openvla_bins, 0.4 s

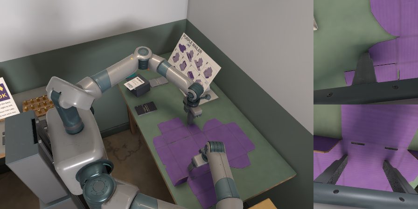R 215 308 1208, -10 47 88, -92 30 -27, 95. L 195 105 1401, 0 67 75, 40 68 -61, 0. Base. Camera 1118, -1 -68 -74

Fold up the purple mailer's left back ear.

128 128 128 128 128 128 189 134 118 98 128 128 128 0 128 128 128
